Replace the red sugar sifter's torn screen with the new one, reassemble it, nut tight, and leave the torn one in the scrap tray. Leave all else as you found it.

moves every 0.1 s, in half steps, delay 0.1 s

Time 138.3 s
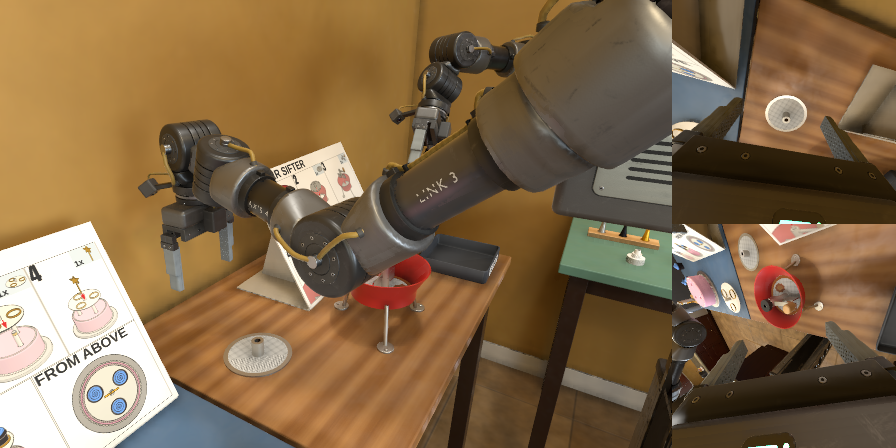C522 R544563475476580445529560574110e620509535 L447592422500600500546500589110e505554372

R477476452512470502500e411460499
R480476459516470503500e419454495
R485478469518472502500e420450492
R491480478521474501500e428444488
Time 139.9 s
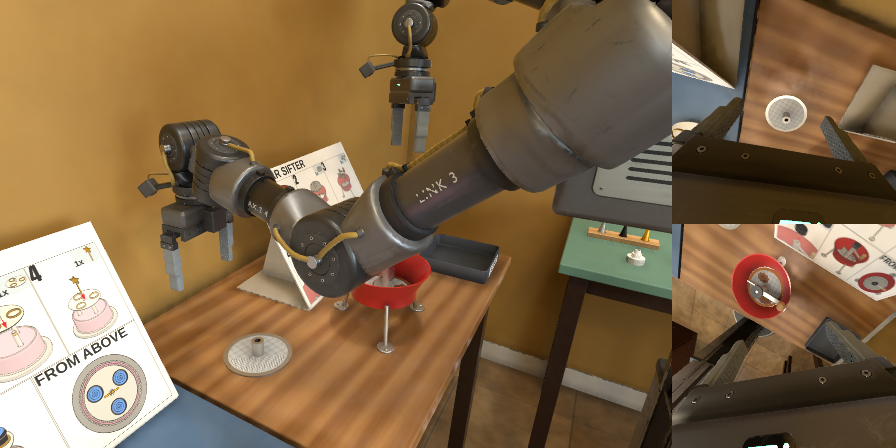C522 R537546470500600491479509597110e575462522 L447592422500600500546500589110e505554372

R502488513511496499500e493472483
R501492511508498501500e496476486
R499492508506498500500
hold
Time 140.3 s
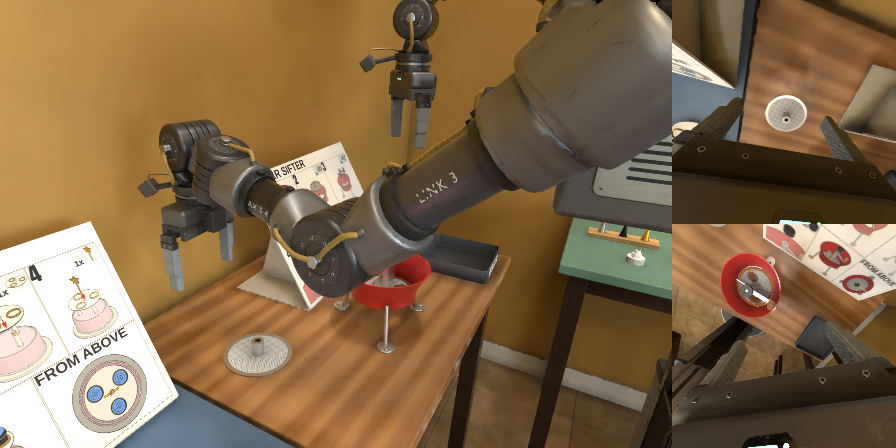C522 R537544473500600499477501597110e574455519 L447592422500600500546500589110e505554372

R501498503
hold
hold
hold
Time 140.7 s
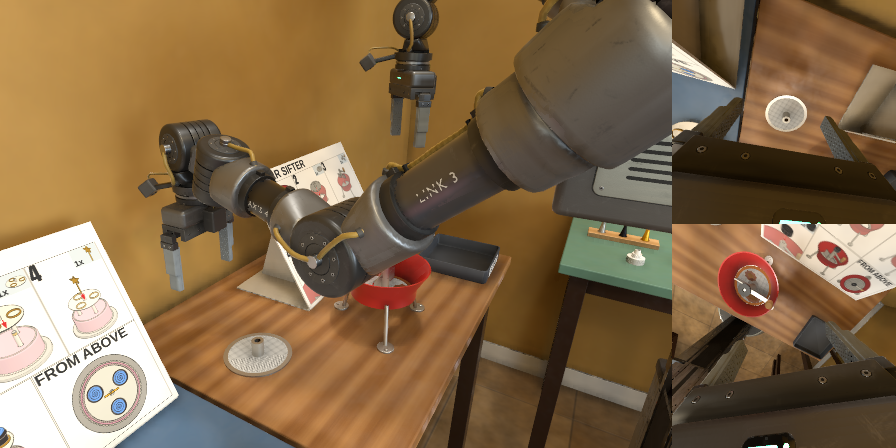C522 R538544473500600499476501597110e574454518 L447592422500600500546500589110e505554372

hold
B497500508
B491500524
R499500496502500501500 L501498496 B485499542
L501496490 B480499556
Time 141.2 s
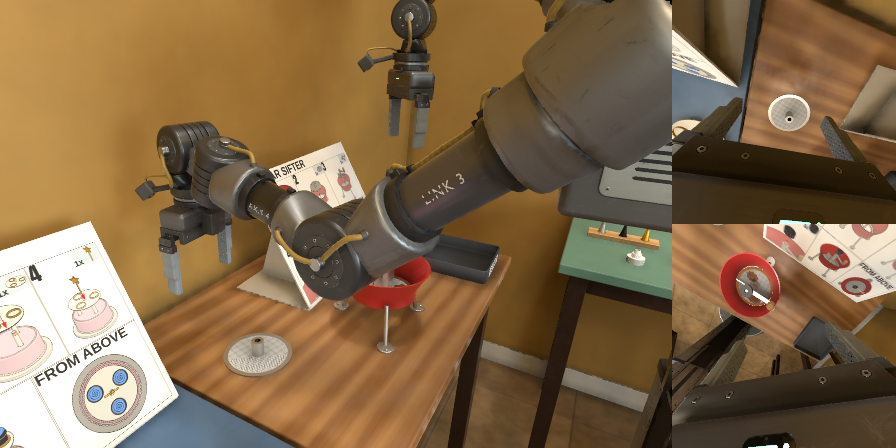C522 R536544471500600499473501596110e571454517 L447592418500600500544500590110e506554369

R501496490 B477499563
B476499563
B478499559
B482499547
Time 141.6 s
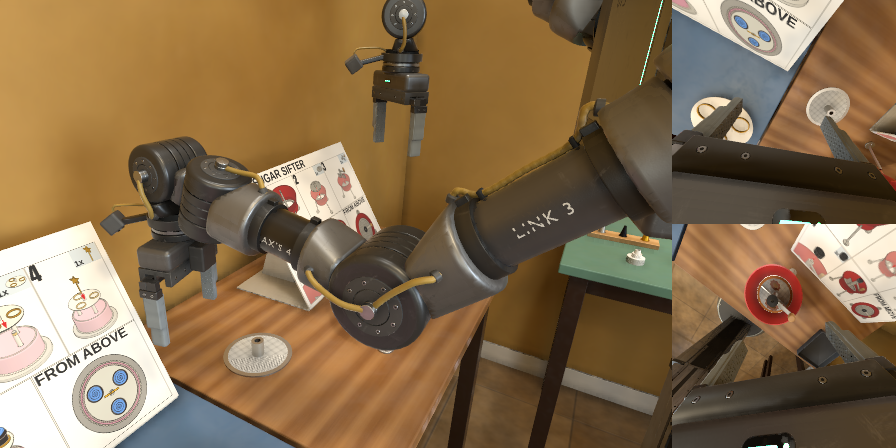C522 R529544453500600500457500590110e555454505 L451592384500600500527500596110e518555348

B488500532
L498502506 B494500515
R499502504
hold
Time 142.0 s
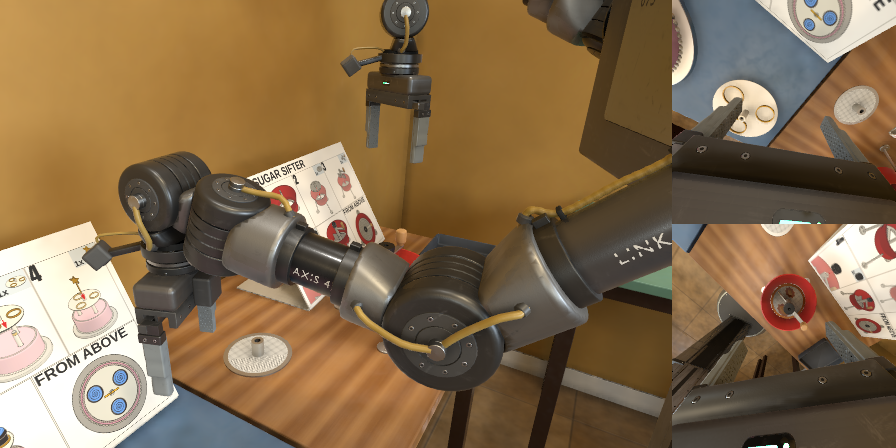C522 R527543442500600500447500585110e547454497 L457591366500600500517500599110e526555337

L499500502
hold
hold
R501498498
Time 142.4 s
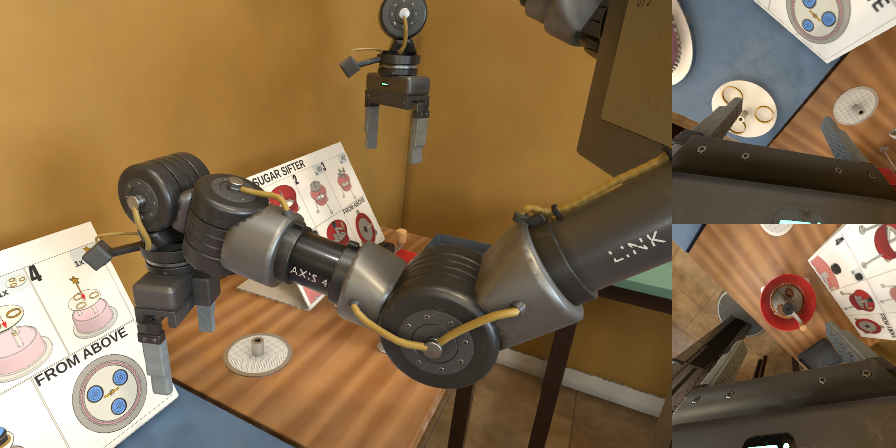C522 R527544443500600500448500585110e547454497 L457592367500600500517500599110e526555337

hold
hold
hold
hold
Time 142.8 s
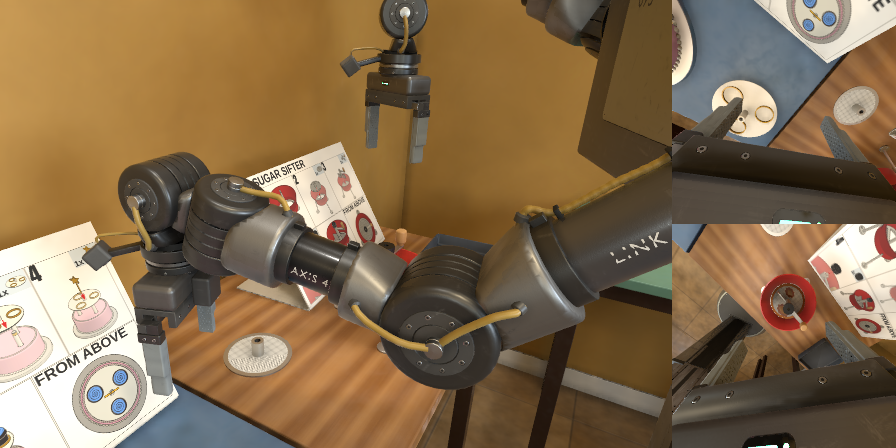C522 R527544443500600500448500585110e547454497 L457592367500600500517500599110e526555337

R501524503500508500460
R502552507500518500460
R502580511500528500460
R501600515500536500460
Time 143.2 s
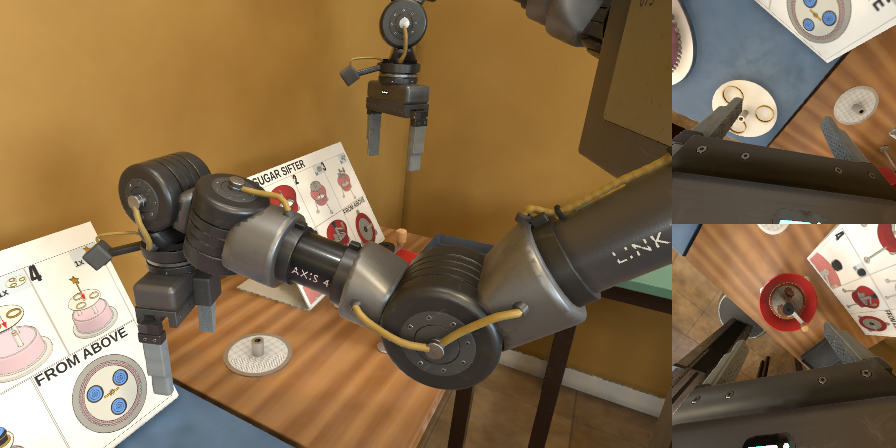C522 R527549444500600500453500588099e546458498 L457591367500600500517500599110e526555337

R501608515500538500468e478578507
R502600511500536500500
R504580508499528502500
R503554503499518502500
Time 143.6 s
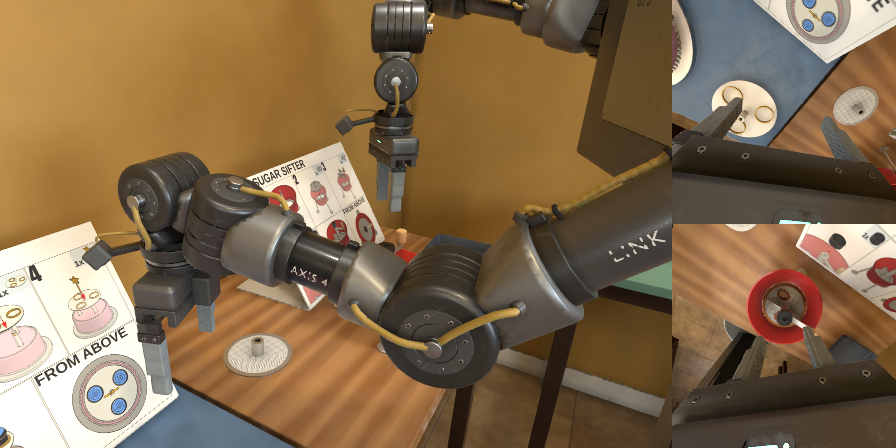C522 R527570447501600500478500597052e541474499 L456592367500600500517500599110e526554337

R502526501
R500508500
hold
hold
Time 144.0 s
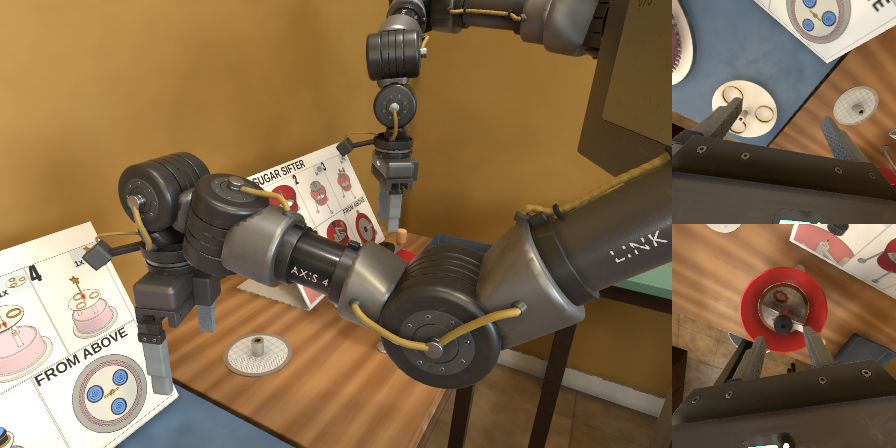C522 R527578447500600500486500599052e540481499 L457592367500600500517500599110e526554337

R500516500
R500534500
R501550498
R501554498
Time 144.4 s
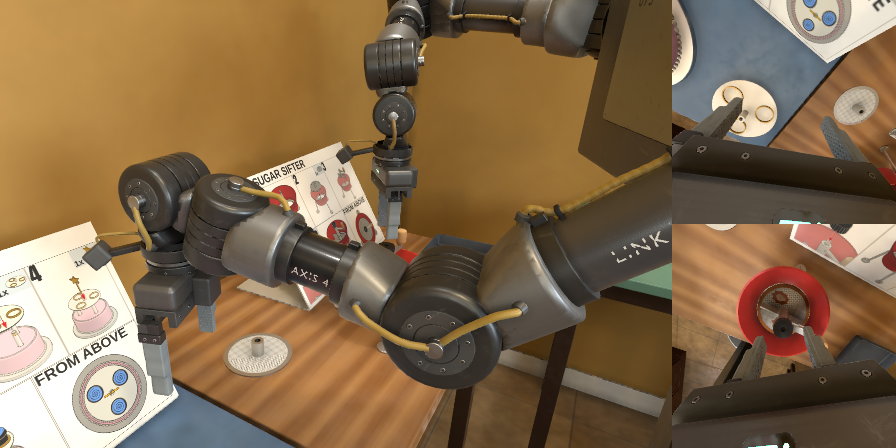C522 R527583447500600500485500599052e540483499 L457591367500600500517500599110e526554337

R501546498e492534493
R501534498e493520495
R501518498
hold
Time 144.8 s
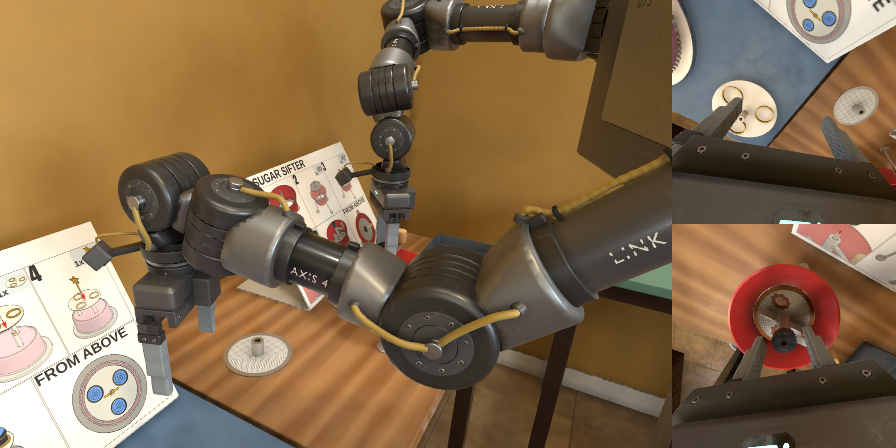C522 R527592447500600500485500599052e538491498 L457592367500600500517500599110e526555337

hold
R502500501500502500460
R500500500500502500460
R500500500500500500460
R500498500500498500465
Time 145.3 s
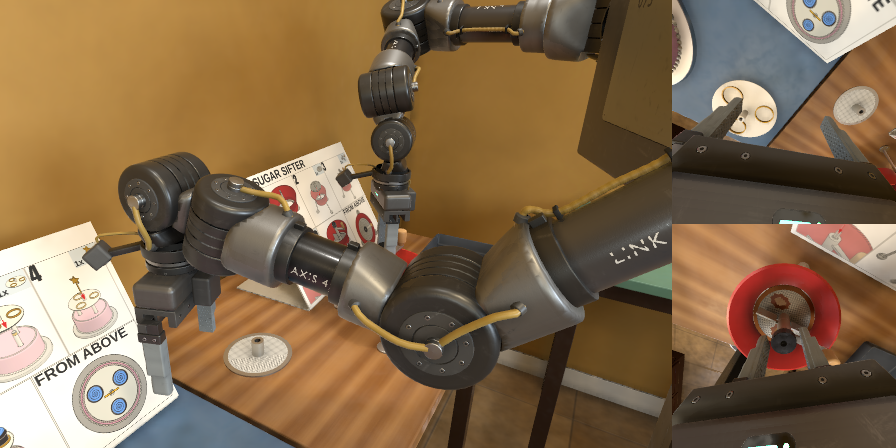C522 R527592447500600500486500599035e538491498 L457591367500600500517500599110e526555337

hold
R500498500500500500500
hold
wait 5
R500496500500456500500
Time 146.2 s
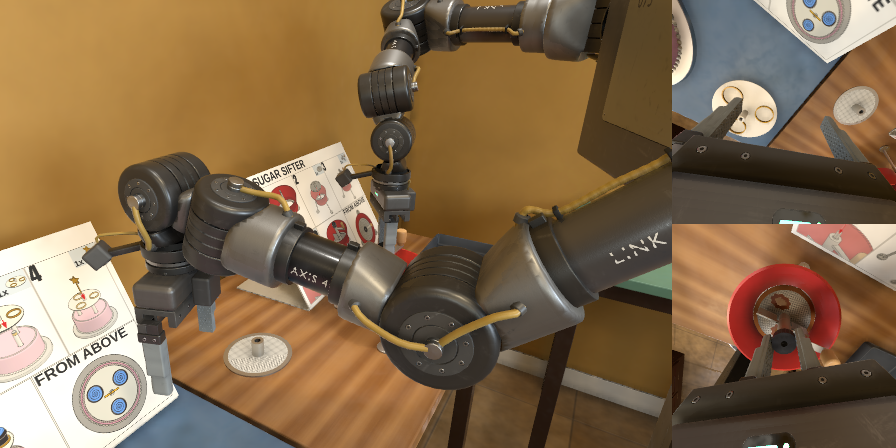C522 R527592447500600500486500599030e538491498 L457592367500600500517500599110e526555337

R500496500500410500500
R500500500500500500500
hold
hold
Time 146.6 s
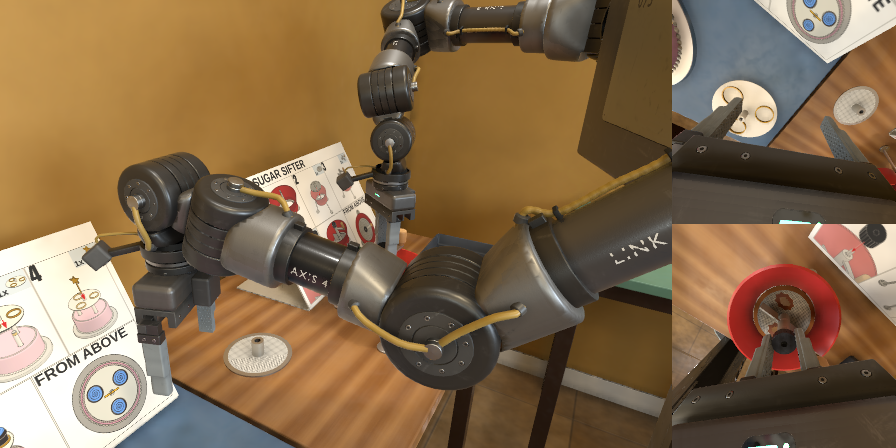C522 R527592447500600500473500596030e538492498 L457591367500600500517500599110e526555337

hold
hold
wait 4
Le499494510
hold
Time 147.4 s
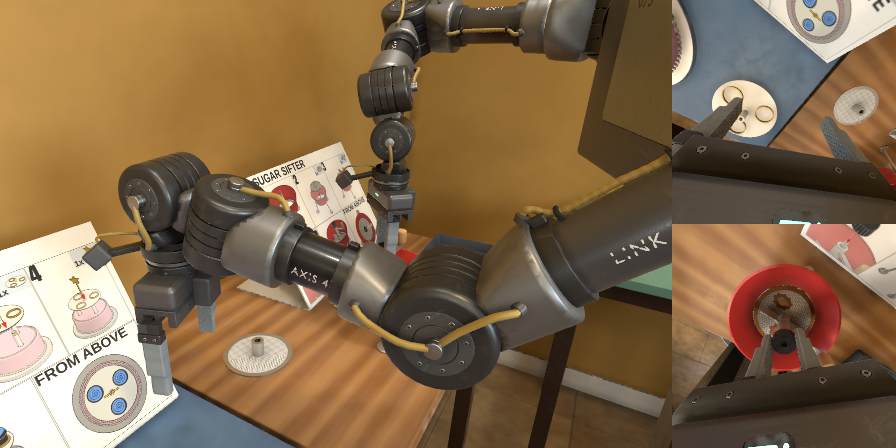C522 R527592447500600500474500597030e539492498 L457592367500600500517500599110e526555337

R500500500500492500500e497492497 L499498496
R500500500500454500500e497490497 L499494478e498500499
R502498501500414500500 L497492461
R502498501500394500500 L495490452
